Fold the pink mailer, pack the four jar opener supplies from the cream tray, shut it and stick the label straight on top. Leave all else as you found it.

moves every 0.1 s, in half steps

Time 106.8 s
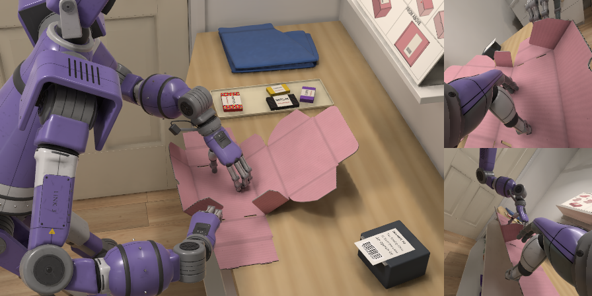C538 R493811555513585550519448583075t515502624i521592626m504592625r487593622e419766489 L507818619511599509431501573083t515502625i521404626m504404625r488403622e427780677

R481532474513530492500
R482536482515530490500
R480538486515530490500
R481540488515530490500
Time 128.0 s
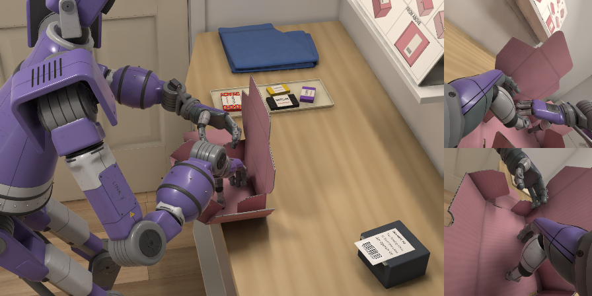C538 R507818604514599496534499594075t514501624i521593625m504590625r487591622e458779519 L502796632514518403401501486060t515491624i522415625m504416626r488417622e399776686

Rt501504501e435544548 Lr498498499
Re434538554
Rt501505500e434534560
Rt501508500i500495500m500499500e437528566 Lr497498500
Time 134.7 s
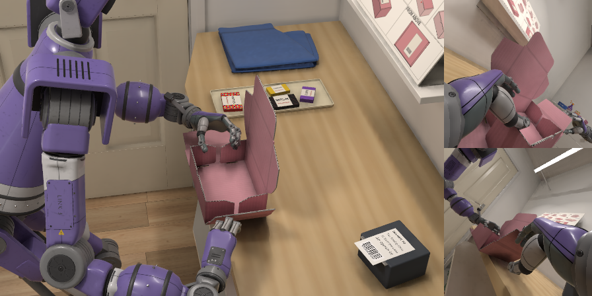C538 R506804547522558578515419556046t515516624i521577625m504577625r487578622e424781508 L501800632514518403405529491060t516491624i522415625m504416626r488416622e401783674

hold
hold
R496484521494498503500 Lt493501500
R494468539488494503500t500501500m500501500r500499500
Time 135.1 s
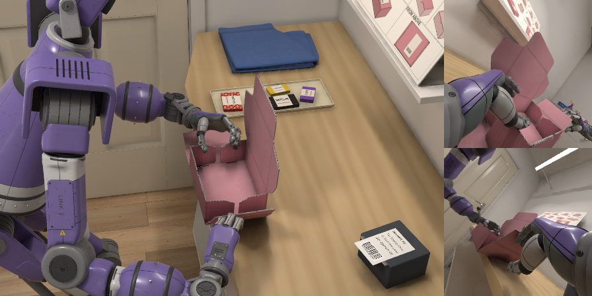C538 R506802550521561577516421559046t515516624i521577625m504577625r487578622e425781508 L501800632514518403405529491060t515491625i522415625m504416626r488416622e401783674

R495458547482488504500i500499500m500499500 Lr496501500
R495460547478484504500t500502500i500498500r500498500
R497464547474482505500t500505500i500498500m500499500r500499500 Lt493500499
R499470546472482505500t501511499i500494500m500498500r500498500
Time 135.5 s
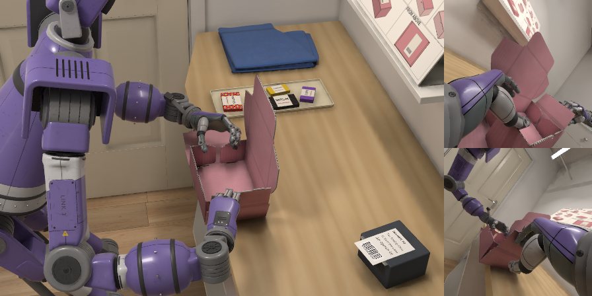C538 R504795559510574566510433573041t515520624i521575625m504576625r488576622e427779504 L501800632514518403405529491060t515491625i522415625m504416626r487415622e401783674

R499474548470480503500t501517497i500491499m500496500r500499500
R499478548470478503500i500492499m500495500r500499500
R499480548470480501500t499492501i500504500m500500501r500499500
R497484549468482500500i500506501m500501501
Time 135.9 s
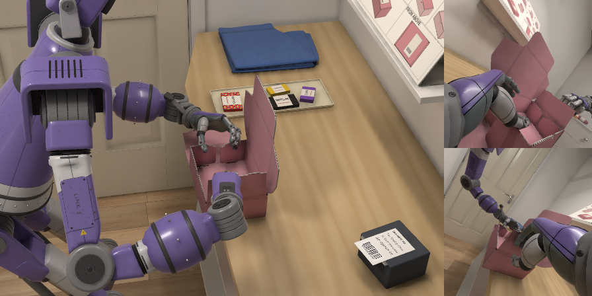C538 R503791569500588548499452588029t515527623i521571625m504572625r488575622e439774499 L501800632514518403405529491060t515490624i522415625m504416626r487415622e401783674

R496488551468482500500t499489502m500502501r500499500
R495492549470484499500t500495501i500503500m500503500r500501500
R497498541478486499500m500504500
R497504530488488499500t500498500
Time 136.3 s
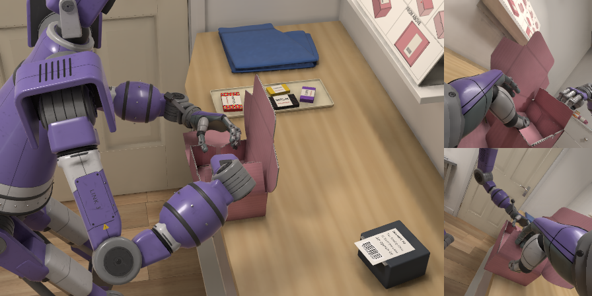C538 R502790577496595530488470595040t515519624i521575625m504574625r488575622e451772501 L501800632514518403405529491060t515490624i522415625m504416626r487415622e401783674

R499510524498490500500t500496500i500503500m500507500r500503500
R500514520504490500500t500497500i500502500r500502500 Lt494501499
R500516520506490499500t500495500i500507500m500509500r500505500
R502518518506492501500t500498500i500506501m500506501r500502500
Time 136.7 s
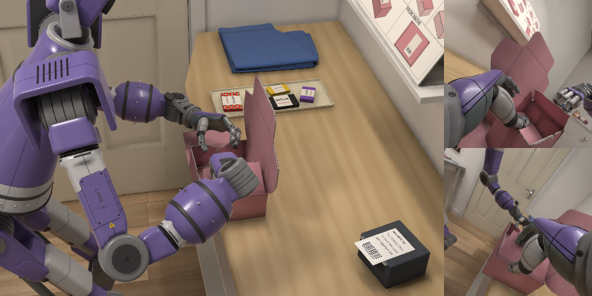C538 R501792582494595531482468593049t515515624i521577625m504580625r487579622e454773504 L501800632514518403405529492059t515490624i522415625m504416626r487415622e401783674

R502522514508496503500t500495500i500510500m500509500r500505500 L500516500
R501526510510500503500t500498500i500507500m500506500r500502500 L498518500
R499528508510500503500t500494500i500510500m500509500r500506500 L496518500
R499528508510500501500t500498500i500505500m500504500r500502500 L496518500t493503499
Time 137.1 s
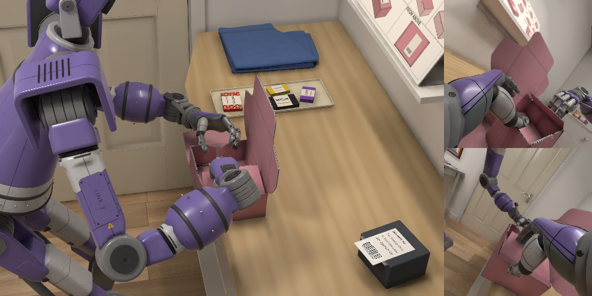C538 R501797584492592538481461590063t515510624i521588625m504588625r487584622e452775507 L501800632514518403405529491057t515488624i522415625m504416626r487415621e400783674

R499530508m500502500 Lt493504499
R497532508498500500500t501502500i500498500m500500501r500498500 Lt493505499
R497530510486500498500i500495500m500496500r500498500 Lt493506499
R497528512473500495500t500503500i500495500m500495500r500497500 Lt493507499
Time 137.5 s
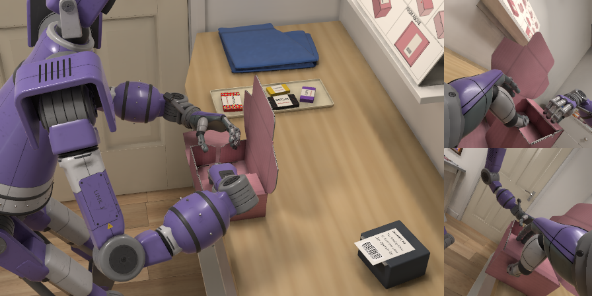C538 R500803585493594534481465592060t515511624i521585625m504587625r487583622e451777508 L501800632514518403405529492057t515488624i522415625m504416626r487415621e400783674

R499528508467500494500i500495500m500495500
R500532504467500494500t500499500i500495500m500495501r500496500 Lt493508499
R500530502473500495500t500505499m500499500
R502526500479500494500t500507500i500497500r500498500 Lt492508499
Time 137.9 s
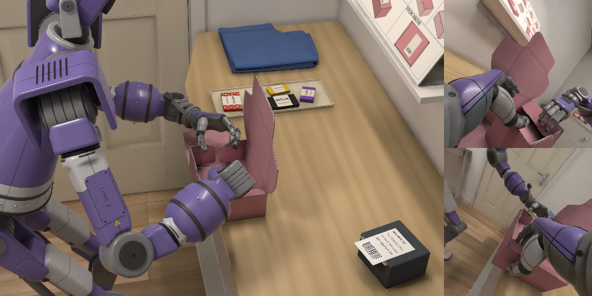C538 R500809586497599515480485597053t515513624i521580625m504582625r488579622e455776509 L501800632514518403405529492058t515489624i522415625m504416626r487415621e400783674

R502522498483500496500t500508500i500496500m500499500r500498500 Lt492508499
R502518498488500497500t500506500i500496500m500497500r500497500 Lt492508499
R502516498490500499500t500505499i500496500m500496500r500497500 Lt492508499
R504514496492500499500t500505499i500496500m500496500r500497500 Lt492508499
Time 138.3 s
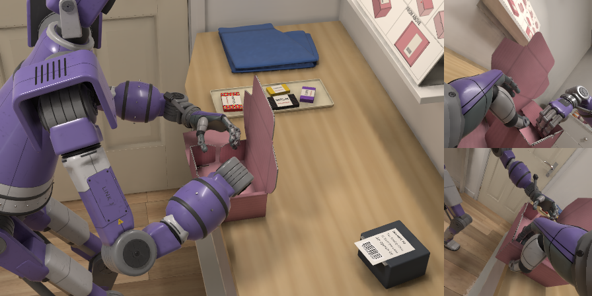C538 R500813584499600504480496598042t515521624i521576625m504580625r488576622e456776510 L501800632514518403405529492059t515490625i522415625m504416626r487415622e400783674

R503514494494500499500i500496500m500497500r500497500
R503512494494500499500t500505500i500495500m500497500r500497500
R501508494t500505500m500497500r500497500
R503506494496500498500t500505500i500496500m500497500r500497500
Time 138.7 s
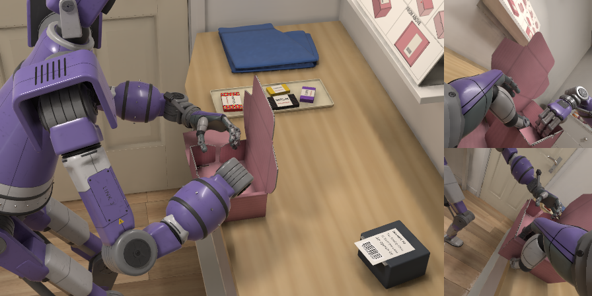C538 R501815583500600501480499598033t515526624i521572625m504576625r488572622e456776510 L501800632514518403405529492060t515491625i522415625m504416626r487415622e400783674

R503502494t501505499i500495499m500496500r500497500
R503498494t501506499i500494499m500496500r500496500 Lr496502501
R503498492t501507499i500494499m500496500
R503496492t500507498i500493499m500497499r500497500
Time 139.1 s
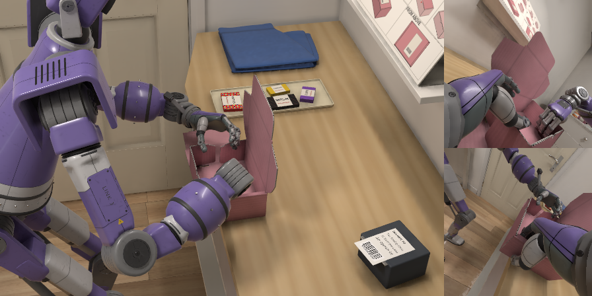C538 R501815581500600500480500598022t516533623i521569625m504571625r488569622e456775509 L501800632514518403405529492060t515491625i522415625m504416626r487415622e400783674

R503494492t500507498i500492499m500496499r500496500
R503492494t500507498i500492498m500496499 Lt492506498
R502492496t501506499i499492499r500497500 Lr497501499
R502492498t501506499i499492499m500497500r500497500
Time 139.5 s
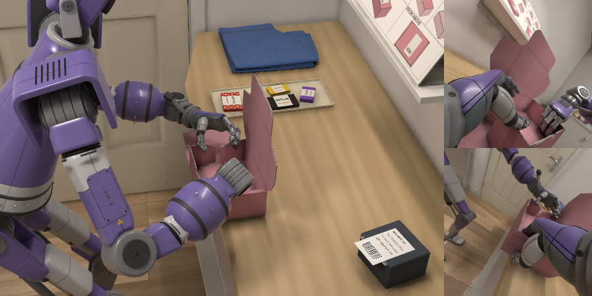C538 R501813580500600500480500598012t516539621i521564624m504567624r488565622e456774508 L501800632514518403405529492059t515490624i522415625m504416626r487416622e400783674

R502490500t501507498i499492498m500497500
R502490502t500508497i500491497m500496499r500497500
R502492502t500509497i500491497m500496499r500497500
Rt501510496i500491497 Lt492507499
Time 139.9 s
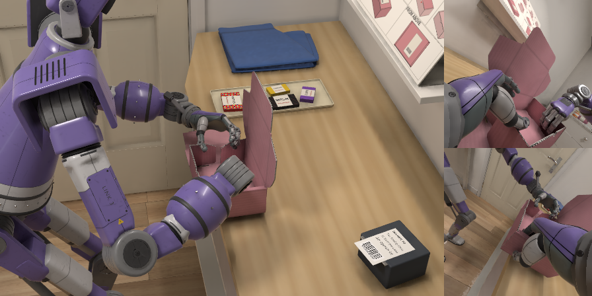C538 R501811580500600500480500598005t516542621i521561624m504563623r487562622e457774508 L501800632514518403404528492060t515491624i522415625m504416626r487415621e400783674

R502498500t501511496i500490497m500497500r500495498 L498520496
Rt501512495i499489496
Rt501513495i499488496m500496499 Lr497501501
Rt501515494i499487496m500495499
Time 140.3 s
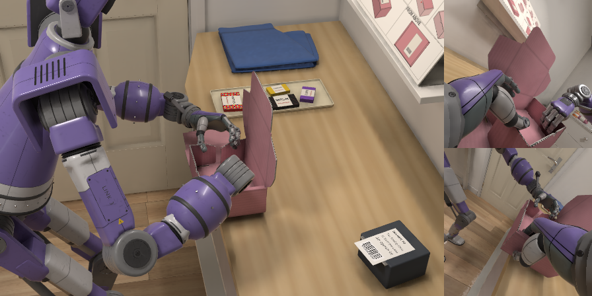C538 R501811580500600500480500598005t516542621i520561624m504562624r487562622e457774508 L501800632514518403405528492061t515491625i522415625m504416626r487415621e400783674

R502498500t501516493i500486495
R502496500t502518492i500485495m501494498
R502492500t502519491i499484494 Lr497503500
Rt502520491m500493498
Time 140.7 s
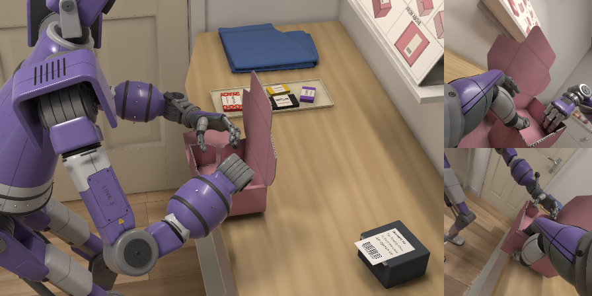C538 R501810580500600500480500598004t516542621i521560625m504561624r487562622e457774508 L501800632514518403405528492061t515492624i522415625m504416626r488414622e400783674

Rt502521490i499483493m500493497r501495498 Lt492505498
Rt502522489i500482493m500492497
Rt503523489i500481493 Lr496503500
Rt503524488 Lt491506499
Rt503526487i498480492m501491496
Rt502520491i498484494m500492497r500496499
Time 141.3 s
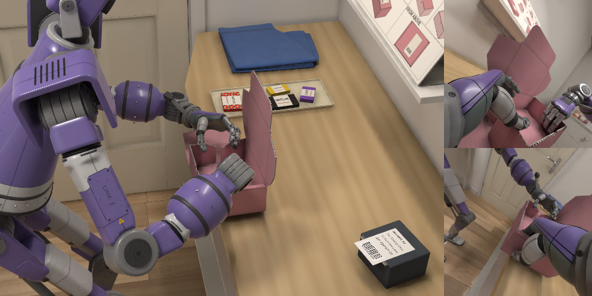C538 R501810580500600500480500598003t516543622i521560625m504561624r488562622e457774508 L501800632514518403405529492061t515491624i522415625m504416626r488415622e400783674

R502506502t500507497i500494498m500497499r500499500
R507508507500498500500t500499500i502500500m500501500r500501500
R513490509t500499500i501501500
R519464510t500499499i501502500m500502500r500502500 Lt491505498
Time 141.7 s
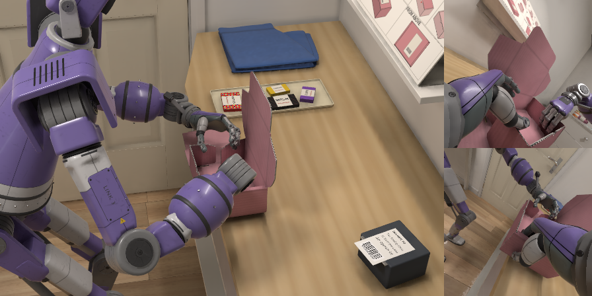C538 R502810581500600500479500598008t516539623i522562626m504562625r487563622e459774509 L501800632514518403405529492060t515491624i522415625m504416626r487415622e400783674

R527440509t500500499i500502500m500503500r500503500
R529430505500502500500t499494500i500505500m500506500r500506500
R519444488500504500500t499490501i499504499m500506500r500505499 Lt491506499
R507468475500506502500t499490501i499503499r500502499
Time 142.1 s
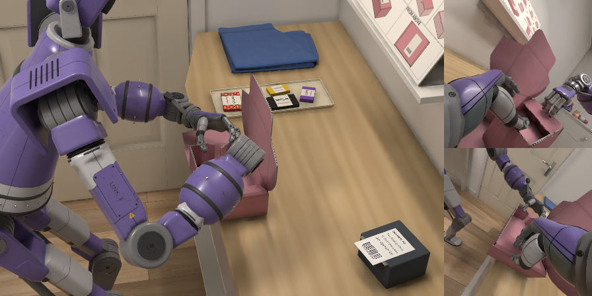C538 R507797581501600500480500598021t516532623i522567626m504569625r487568622e465770510 L501800632514518403404528492060t515491624i522415625m504416626r487416622e400783674

R501494478t499494501i499501499m500500501 Lr497501500
R501514490500502500500i500499500m500497500r500499500 Lt492504499
R502520498t500500501 Lr497500500
R502518502
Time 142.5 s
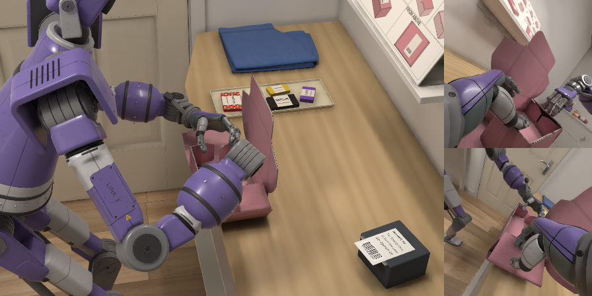C538 R507798578500600500482500598026t515526624i521567625m504568625r487568621e463770507 L500800632514518403404528492060t515491624i522415625m504416626r488416622e400783674

R502516502
R502514500i500500501
R502520498
R502524498i499502501 Lt493504498
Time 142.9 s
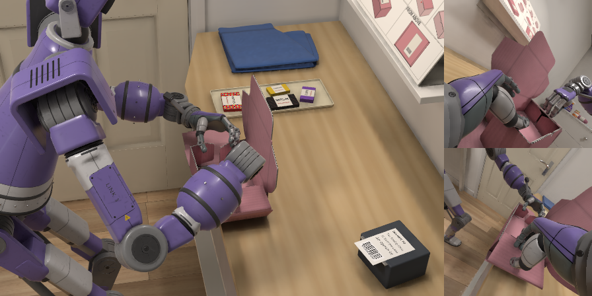C538 R507799579500600502482498598024t515527624i521565625m504567625r487568621e463770507 L500800632514518403404528492060t514491624i522415625m504416626r487416621e400783674

hold
Ri499504502 L500518498r497500500
Ri500505502m500501501
hold
R503520494t500497500i500509502m500504501r500502500
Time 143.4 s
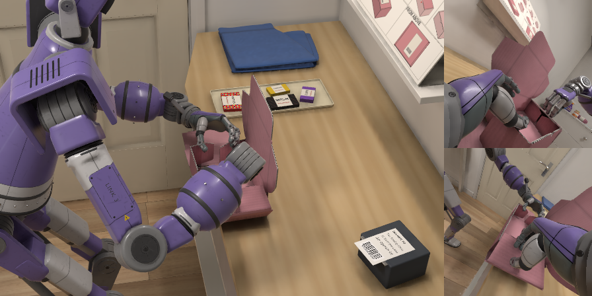C538 R507799579500600502482498598024t515527624i521564625m504567625r487568621e463771507 L500800632514518403404528492058t515488623i522415625m504416626r487415621e400783674

R499498488496500500500t500492500i499516502m500511501r500508500
R496474480500500500500t500487500i499524501m500517501r500513500
R496468480512500503500t500488500i500523499m500514500r500512500 L498518498t493506499
R498478480525498505500i501506499m500506499 L494518499t493505499r496501501
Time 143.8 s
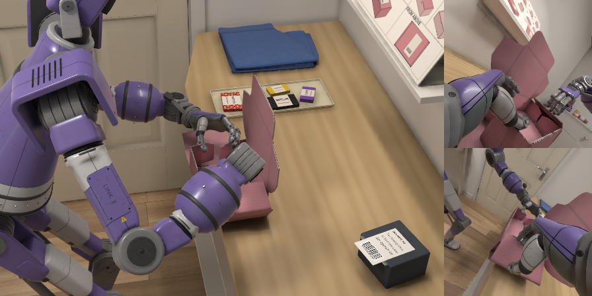C538 R506794575498600508482492598058t515513625i520590625m504584626r487581621e462769504 L500800632514518403404528492058t515489624i522415625m504416626r488415621e400783674

R498494480533498506500i501496500m500500499 L494518497
R500498480535498508500i500493500 L494518497
R502500480537498508500i500496500m500499500 L494518497t493505499
R500502482537498508500 Lr497502500
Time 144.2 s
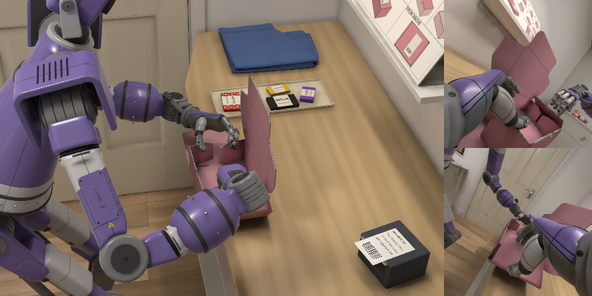C538 R506793572494595531481469593057t515511625i521583625m504583625r487583621e455770501 L500800632514518403404528492058t516488624i522415625m504416626r487414622e399783674

R500504480537498508500 Lt492505499
R500504482537498508500
R500506486535498506500 Lr498502500
R499514488529498507500 Lt491505499
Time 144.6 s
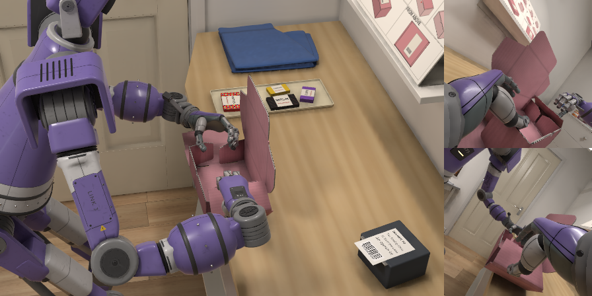C538 R505794569488582556482443580056t515511625i521583625m504582625r487583621e450774503 L500800632514518403404528492057t516488624i522415625m504416626r487415622e399783674

R498528498519498504500
R499538508508498503500 Lt491506499r498502499
R499526510
R500510504
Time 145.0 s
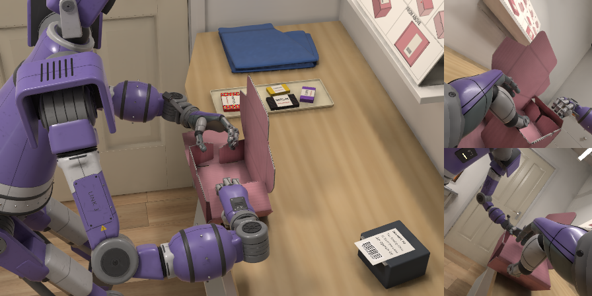C538 R505799570486577563483436575056t515511625i521583625m504582625r487583621e449776506 L500800632514518403404528492057t516488624i522415625m504416626r487416621e399783674

Lt490506499
hold
R500500502 Lr498500501
R499500512 Lt490506498
R497500523
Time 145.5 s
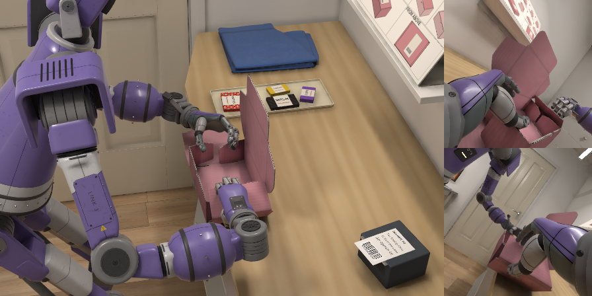C538 R504799571486577562483436575056t515511625i521583625m504582625r487583621e449777507 L500800632514518403404528492058t516488624i522415625m504416626r487415622e399783674

R495494529496500498500
R493488531492500497500 L498518496498500500500t490507499
R494486533490500497500
R494488535488500497500 Lr499500500
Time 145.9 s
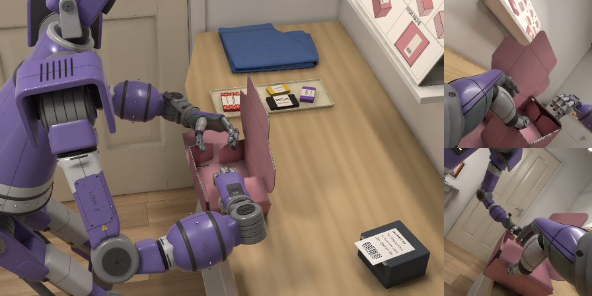C538 R503797578487581557482441579056t515511625i521583625m504582625r487583621e449777507 L500800632513518403404528492059t516489624i522415625m504416626r487415622e399783674

R494490537486500498500
R494492537486500498500t501500500 Lt490505498
R494498533486500498500
R493504529483500496500 Lr498501500
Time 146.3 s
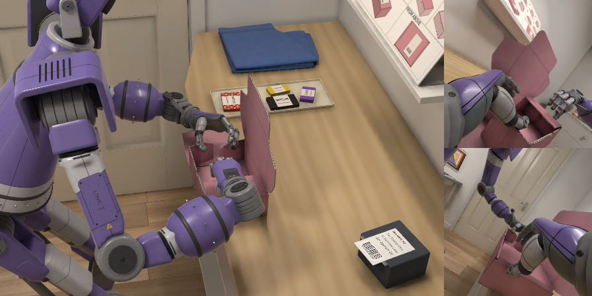C538 R501796585489587547480451585057t515510624i521583625m504582625r487583621e451777509 L500800632513518403404527492057t516488624i522415625m504416626r488415622e399783674

R498516514485500496500t500501500
R500526502488500497500t500501500 Lt489506499
R500534500486500498500t500501500
R500534504479500496500t500501500r500499500 Lt489506498
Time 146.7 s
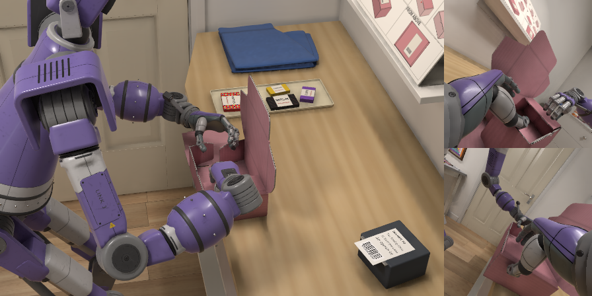C538 R501802585491593537479462590057t515511624i521583625m504582625r487583621e453777509 L500800632513518403404527492058t515488624i522415625m504416626r488415622e399783674

R501532506473500493500t500505500i500497500m500499500r500494500
R501530508469500491500t500512499i500493500m500497500
R501528506471502493500
R500524502477502495500t500508500m500496500r500498500 Lt490506499
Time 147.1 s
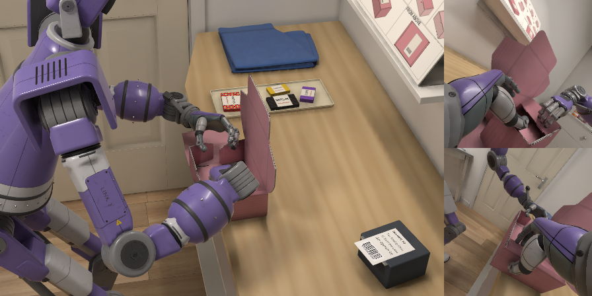C538 R501807586496598518478481596048t515516624i521578626m504580625r487577621e456776510 L500800632513518403404527492057t515488623i522415625m504416626r488415622e400783674

R500522500483500496500t501509499i500496499m500496499r500497500
R500520500488500497500t501510499i500495499m500495500r500496500 Lt491506498r497502500
R500518500490500497500t501511498i500494499m500496499r500495500
R500516498492500499500t501511499i500495500m500496500
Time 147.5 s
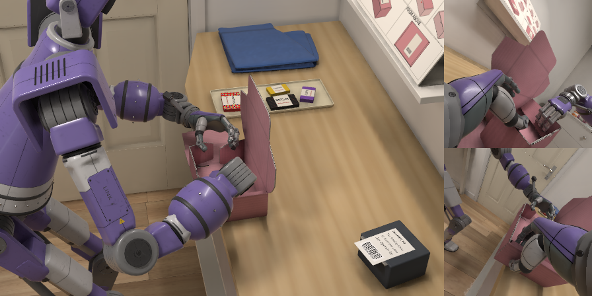C538 R502812585499600506478494597036t515522623i521571624m504574624r487572621e457775510 L500800632513518403404527492056t516487623i522415625m504416626r487415621e400783674

R500516498492498499500t501512498i500495500m500496500r500497500 Lt491506499
R500516498494498499500t501512498i500495500m500496500r500497500 Lt491506499
R500514498494500501500t501513497i500494499m500496499r500496500
R500512498496500500500t501514497i500494499m500496499 Lt491507499
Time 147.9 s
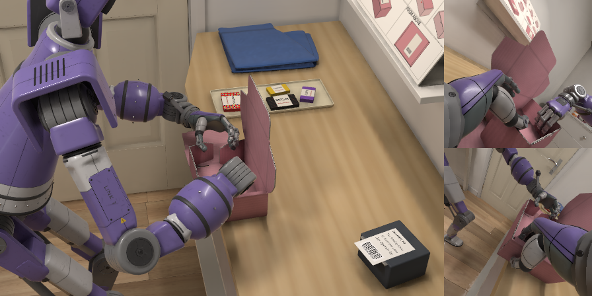C538 R502814583500600502478498598026t515527623i521566624m504570624r487568621e458775510 L500800632513519403404528492056t516487623i522415625m504416626r487415621e400783674

R500510498498500500500t501514497i500494499m500496500r500497500
R500508496498500500500t501514497i499494499m500496500 Lr498501500
R500506496t501514497i499494499m500496500r500497500 Lt491508498
R502502496t501514496i500493498m500496499r500497500
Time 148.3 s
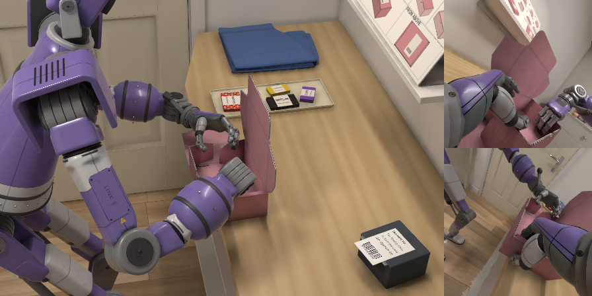C538 R502814582500600499478501598013t515534622i520561624m504564624r487565621e458775510 L500800632513518403404528492057t516488623i522415625m504416626r487415621e400783674

R502500496t501515496i500492498m500496499r500496500
R502498498t502515495i500492497m500496499 Lt494507500i499501500r499500500
R500496498t502515495i500492497m500496499r500497500 Lt498498502i499504500m500501500r500500501
R500494496t502515495i500492498m500496500r500497500 Lt499490501i500508500m501503499
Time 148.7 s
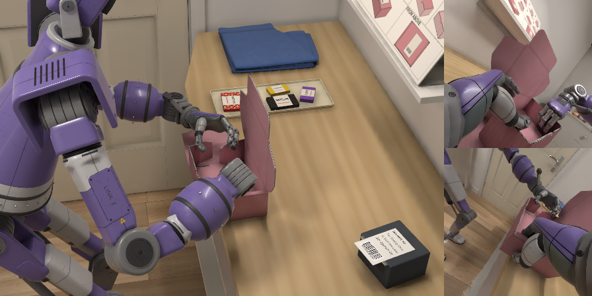C538 R503814581500600500478501598005t516539621i521558623m504560623r487561621e458774509 L499800632513519403404527492058t518489624i521417625m504417626r488414622e399783674

R500492498t501516494i499490497m500496500 L498516498t498485499i500509499m501505499r499501500
R500492500t502517493i499487495m500494498r501496499 Lt498491499i500504500m500502500
R502490500t502518492i499484494m500492497r501495498 Lt497500500i500498500m500499500
R502490498t502520492 Lt497506500i500496500
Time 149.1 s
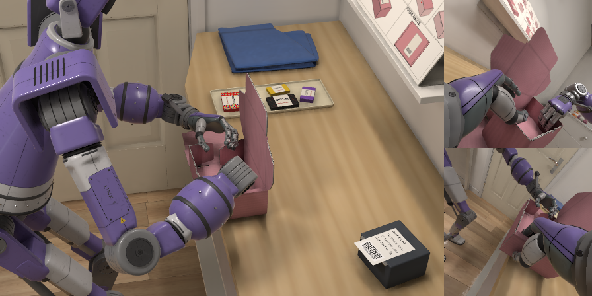C538 R502812581500600500478500597004t515540622i521559624m504559624r488560622e458774509 L499801632514518403405529492041t518477624i521423625m504420625r490413621e399783673

R502492498t502521491i499484494m501492497 Lt497507501i500496500m500498500
R502496498t503522490i499483493m501491496 Lt497507500i500497500m500498500
R502496498t503523489i500481492m501489495r500495498 Lt497507500i500497500
R502496498 Lt498507500
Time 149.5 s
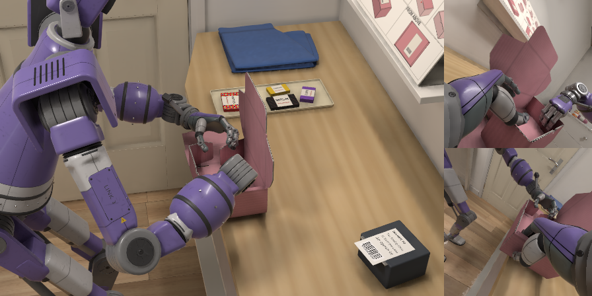C538 R502811581500600500478500597003t516540622i522558625m504559624r488559621e459774508 L499801632514518403405529492050t518483624i521418625m504417625r490414621e399783673

Rt503525488i499480492
Li500499500
Rt502527486i496480491m500489495r501495498 Lt497504500m500499500
Rt502528485
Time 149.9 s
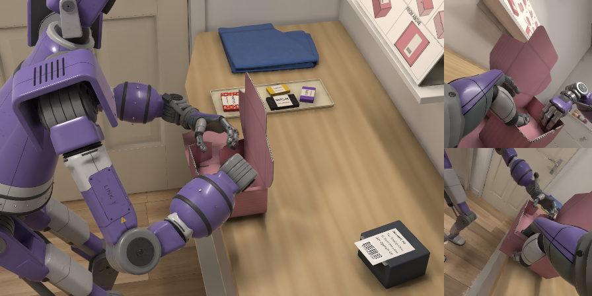C538 R502811581500600500478500597003t516540622i521558625m504558624r488559621e459774508 L499801632514518403405529492054t518486624i521417625m504417625r490414621e399783673

Rt503529485i498479490m500488494
hold
R502504498
R502512500 Lt497503500
